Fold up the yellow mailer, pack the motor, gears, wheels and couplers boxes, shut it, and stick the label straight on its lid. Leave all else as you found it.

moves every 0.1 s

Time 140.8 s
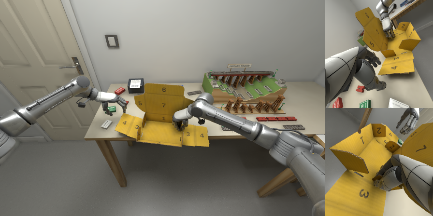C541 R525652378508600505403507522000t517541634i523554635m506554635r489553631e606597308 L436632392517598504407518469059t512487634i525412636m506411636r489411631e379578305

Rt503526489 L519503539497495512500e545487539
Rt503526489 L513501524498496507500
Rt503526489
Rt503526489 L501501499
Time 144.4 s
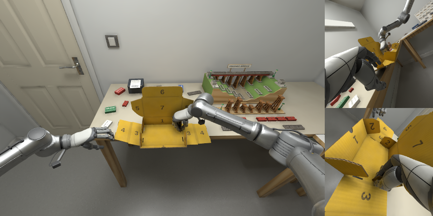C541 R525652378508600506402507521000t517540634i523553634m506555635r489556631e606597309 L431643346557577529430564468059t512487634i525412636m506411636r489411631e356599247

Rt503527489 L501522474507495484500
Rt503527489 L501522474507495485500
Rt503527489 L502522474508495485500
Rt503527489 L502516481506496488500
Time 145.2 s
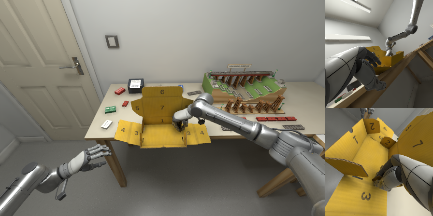C541 R525652378508600506402507521000t517540634i523553634m506555635r489556631e606597309 L432653333573553544455585473059t512487634i525412636m506411636r489411631e373623226

Rt503527489
Rt503527489 L505507509501501499500t500503500i500497500m500497500r500498500
Rt503527489 L511519524503503495500
Rt503527489 L515521536503503495500i500497500m500497500r500497500
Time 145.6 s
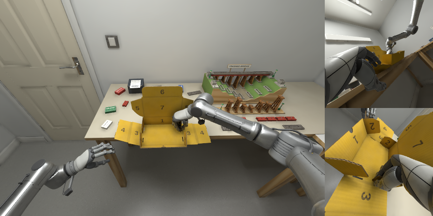C541 R525652378508599506402507521000t517540634i523553634m506555635r489556631e606597309 L435658340576548544459588476064t512489634i525409636m506409636r489409631e378627232

Rt503527489 L517512540501501498500t500502500i500498500m500498500r500497500e518512545
Rt503527489 L515503538t500503500i500497500m500497500r500497500e510503539
Rt503527489 L511498532t499503500i500497500m500497500r500497500e508501531
Rt503527489 L508492521t500503500i500497500m500497500e503499520
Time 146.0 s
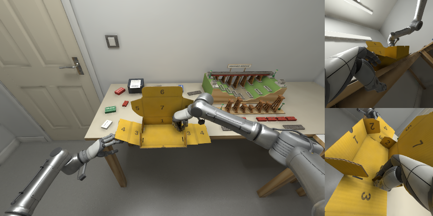C541 R525652378508600506402507521000t517540634i523553634m506555635r489556631e606597309 L440660354577547543459588477069t512491634i525407636m506406636r489406631e384631249

Rt503527489 L505485509t499504500i500496500m500496500r500496500e496496507
Rt503527489 L504482501500499500500
Rt503527489 L506483498501497499500t499505500i500495500m500494500r500495500
Rt503527489 L507484498501496498500i500497500r500497500
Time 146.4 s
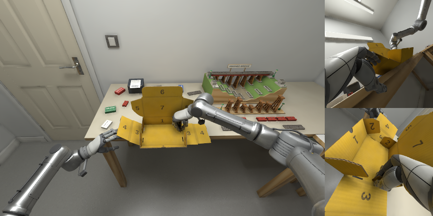C541 R525652378508600506402507521000t517540634i523553634m506555635r489556631e606597309 L443652356576546546461589476079t511496634i525401636m506402636r489401631e383630248

Rt503527489 L509485498501496498500t499505500i500495500m500492500r500495500
Rt503527489 L510486498502494498500m500494499
Rt503527489 L512489496502492498500t499505499i499494499m500493499r500495500
Rt503527489 L514491495501491498500i499494499m500498499r500496500
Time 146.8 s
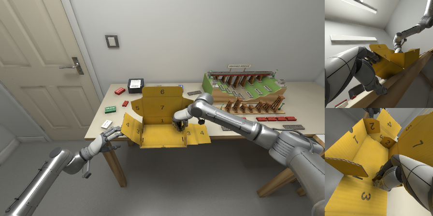C541 R525652378508600506402507521000t517540634i523553634m506555635r489556631e606597309 L447647355572543554466590474089t510501634i525398636m506394635r489396631e384631242

Rt503527489 L516492495501490499500t499505499i500491499m500497500r500495500e506506483
Rt503527489 L515492495500491497500t499503500e508506485
Rt503527489 L514492495498493493500t499504500i501492499m500498501r500497500e512508487
Rt503527489 L514492496496495489500t500501500i501496499r500499500e518512489
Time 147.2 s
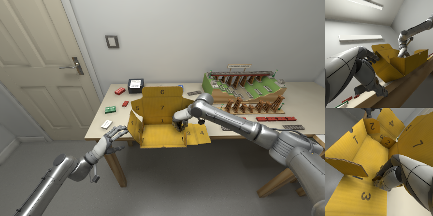C541 R525652378508600506402507521000t517540634i523553634m506555635r489556631e606597309 L453644354568539562476592468100t509506633i524390635m506391635r489391631e387634235

Rt503527489 L514493497494497485500t500502500i501496499m500499500r500498500e525516490
Rt503527489 L513494498493498484500i501497499m500499500r500498500e524514492
Rt503527489 L514495497492498484500e523512492
Rt503527489 L514496497492498483500t500501500m500498500e524512491
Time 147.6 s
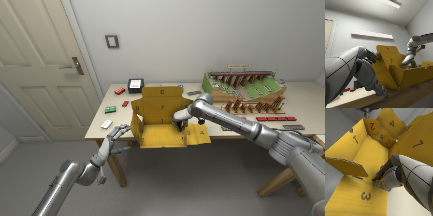C541 R525652378508600506402507521000t517540634i523553634m506555635r489556631e606597309 L459641353575528560500590457103t509508633i525387634m506390635r489390631e397640231

Rt503527489 L514496497492498483500m500499500r500499500e529513490
Rt503527489 L513497497492498484500t500501500m500499500e530511489
Rt503527489 L513497497492498484500r500499500
Rt503527489 L514499496492498484500t500501500i501500500m500499500r500499500
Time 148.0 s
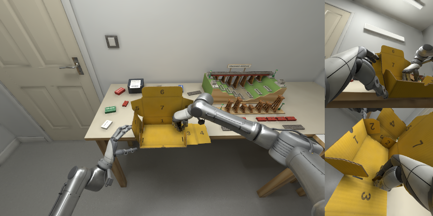C541 R525652378508600506402507521000t517540634i523553634m506555635r489556631e605597309 L464639351578516560524581446104t509509633i525387634m506389635r489389631e409645226

Rt503527489 L515499496493498484500i500502501e531509489
Rt503527489 L515499496492498484500i500503501m500499500r500499500e532508488
Rt503527489 L515500496492498484500i500505502m500499500e527505489
Rt503527489 L512501496494498488500i500507502
